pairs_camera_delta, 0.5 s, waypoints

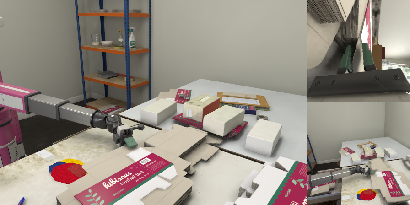R -93 192 1033, 54 49 -69, 18 -86 -48, 19. Camera 581, 1 -94 -34

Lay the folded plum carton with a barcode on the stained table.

position x=+0 y=+0 z=+0 rotation rx=+0.1 ry=+0.0 rz=+0.0 grip=-10
